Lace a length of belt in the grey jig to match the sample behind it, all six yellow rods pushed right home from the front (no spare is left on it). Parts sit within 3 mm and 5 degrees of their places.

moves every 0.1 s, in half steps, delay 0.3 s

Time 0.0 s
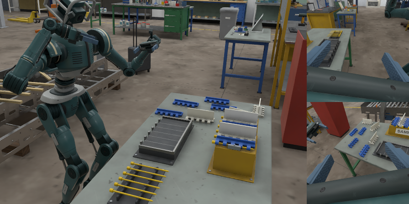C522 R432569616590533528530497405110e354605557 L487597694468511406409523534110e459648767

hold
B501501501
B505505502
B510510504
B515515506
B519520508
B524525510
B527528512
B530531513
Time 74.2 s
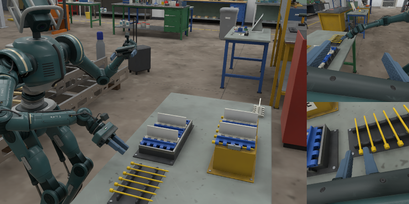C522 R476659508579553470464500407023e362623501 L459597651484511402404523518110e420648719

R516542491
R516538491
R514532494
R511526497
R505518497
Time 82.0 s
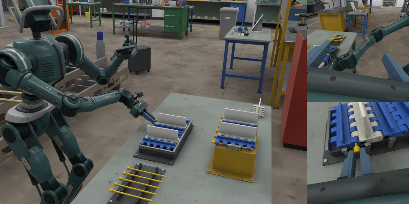C522 R508669596578553468463499407011e410632563 L459597651484511402404523518110e420648719

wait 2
R506498500
R504500501
hold
R504500501
hold
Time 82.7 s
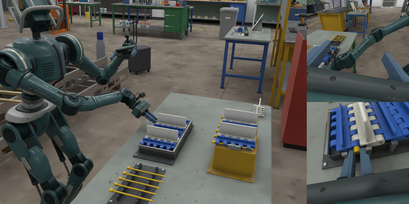C522 R508669596578554469463499407011e410632564 L459597651484511402404523518110e420648719

hold
hold
R504498498501500499510
R504496498501500499506
hold
R499496501
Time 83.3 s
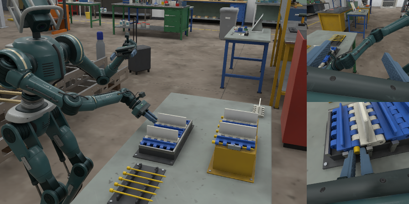C522 R508669597578554468463499407011e410632564 L459597651484511402404523518110e420648719

R496490502
R493480502499500501500
R487470496
R479466484499500499506
R465472461
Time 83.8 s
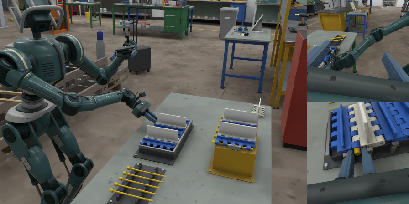C522 R509668597578554469463499407017e410631563 L459597651484511402404523518110e420648719

R451476440
R441482425
R436486416
R434492412
R435496410
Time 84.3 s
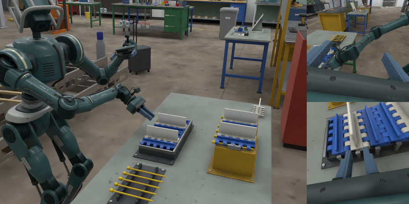C522 R499660588579553469464499407023e405633546 L459597651484511402404523518110e420648719

R441496407
R448496405500498500500
R453498402
R459500399
R469500397
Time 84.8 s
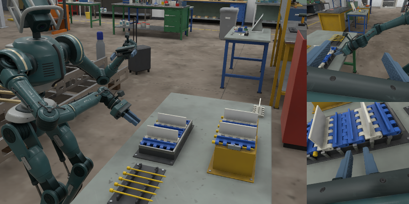C522 R483657564579553469464499407023e389633521 L459597651484511402404523518110e420648719

R477500394
R485500393
R491502393
R495504391
R500506392500498500500
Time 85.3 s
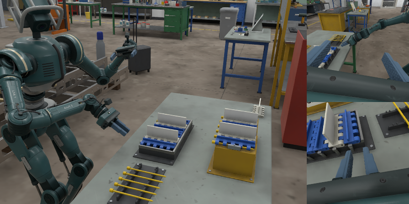C522 R474657537579553469464499407023e370626505 L459597651484511402404523518110e420648719

R504508399
R503510409
R506514427
R507518444
R508518467
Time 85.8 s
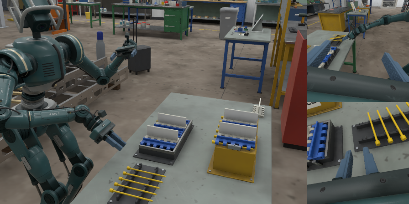C522 R473659506579553470465499406023e359620498 L459597651484511402404523518110e420648719

R505514483
R503508497
R500504500
hold
R500500500
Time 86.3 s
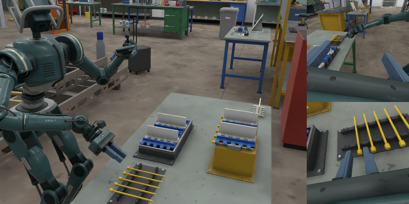C522 R474663498579553470465499406023e359620498 L459597651484511402404523518110e420648719

hold
R504508498
R508516497
R513528498
R515536495
R514536494
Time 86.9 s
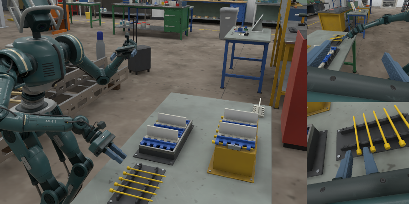C522 R475664498579553470465499406023e360621499 L459597651484511402404523518110e420648719

R512526495
R507518498
R504512498
hold
hold
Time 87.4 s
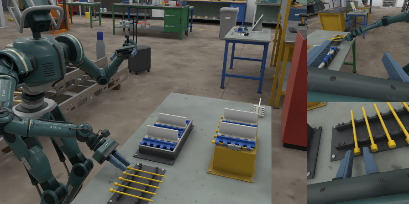C522 R479672497579553470465499406023e363624501 L459597651484511402404523518110e420648719

R500500500500500503477
R500500500
R500498500500500500500
hold
R500500500
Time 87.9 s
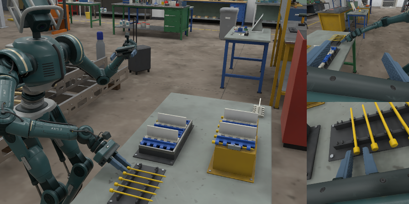C522 R479673496579554470465499406013e364624501 L459597651484511402404523518110e420648719

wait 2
R500488500
R499474501
R493454510
R486442522
R474440547
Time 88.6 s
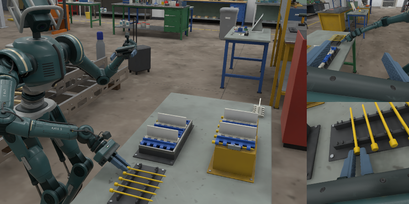C522 R479671496579554470465499406011e363623501 L459597651484511402404523518110e420648719

R463448569
R454464588
R450478595
R449486599
R449492599
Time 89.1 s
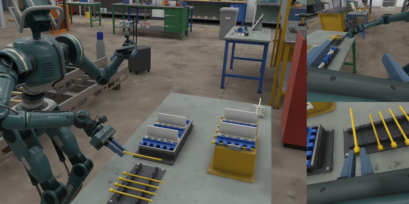C522 R472657508579554470465499406011e359619498 L459597651484511402404523518110e420648719

R449500602
R453502603
R459506606
R466508607e553538537
R474512608
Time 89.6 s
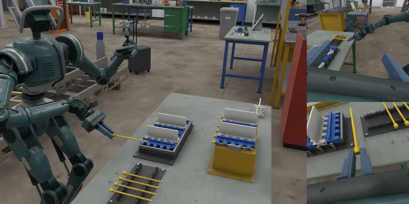C522 R459655535579554470465499406011e361624501 L459597651484511402404523518110e420648719

R482514607
R495520608
R508524609500502500500
R519530605
R527532602
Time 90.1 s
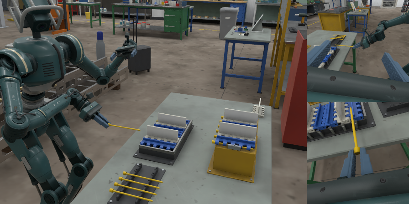C522 R452657563579553470465499406011e377637515 L459597651484511402404523518110e420648719

R529530593
R527528583
R526524566
R528518547
R533512524
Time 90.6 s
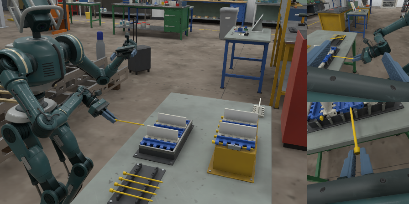C522 R458665590579553469464499407011e392645538 L459597651484511402404523518110e420648719

R537506506
R537502495
R531500493
R522500493
R517500493
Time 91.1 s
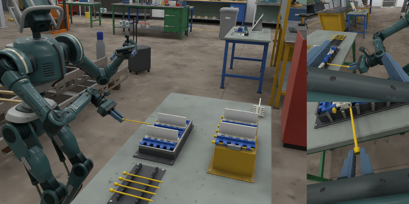C522 R467669598579554469464499407011e396645545 L459597651484511402404523518110e420648719

hold
hold
hold
R508500497
R521500492
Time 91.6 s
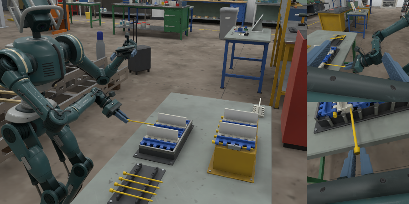C522 R471669597579554470465499406011e397644545 L459597651484511402404523518110e420648719

R542500486
R557500481
R567500476
R571498475
R571498475
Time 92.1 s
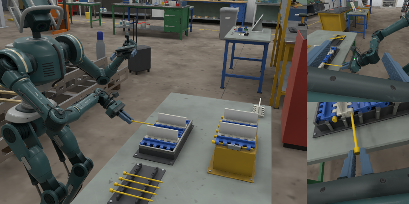C522 R479669594579554469464499407011e399642546 L459597651484511402404523518110e420648719

R567498476
R558500480501502499500
R550500483
R542500486
R532498488
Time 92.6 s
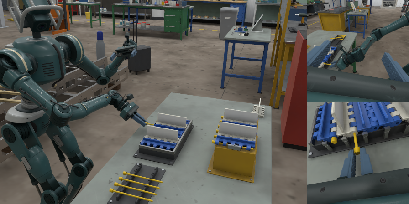C522 R497669587578554469464499407011e404637548 L459597651484511402404523518110e420648719

R519498493
R512500495
hold
hold
hold
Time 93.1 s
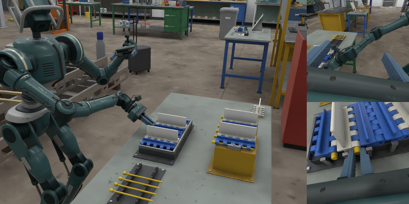C522 R504669585578554469464500407011e406634551 L459597651484511402404523518110e420648719

R504498498499500499510
R504496498499500499506
hold
R501496499500500500500
R497488500
R493478499
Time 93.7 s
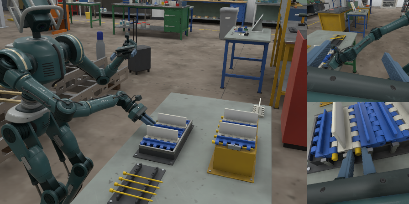C522 R505669585579553469464499407017e406634551 L459597651484511402404523518110e420648719

R484470491
R476466479500500500506
R459470458
R444476434
R433484419
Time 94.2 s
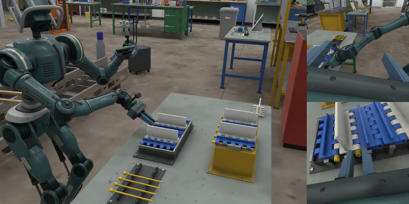C522 R503663583579553469464499407017e405633547 L459597651484511402404523518110e420648719

R431488412
R432492408
R435496405
R441498401
R447498397500498500500
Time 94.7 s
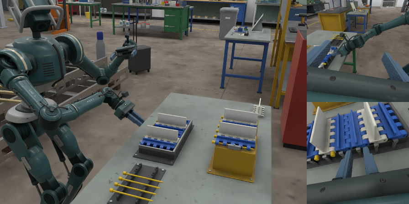C522 R487658565579553469464499407023e391633524 L459597651484511402404523518110e420648719

R459498393
R467498390
R477500388
R485502388
R492504386
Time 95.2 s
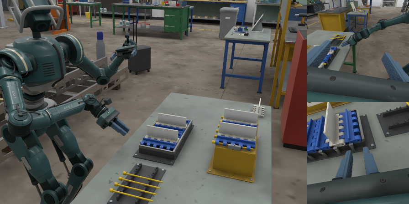C522 R473657537579553470465500406023e369627505 L459597651484511402404523518110e420648719

R499506387
R504506391
R504510399499498499500
R507516417
R506518439
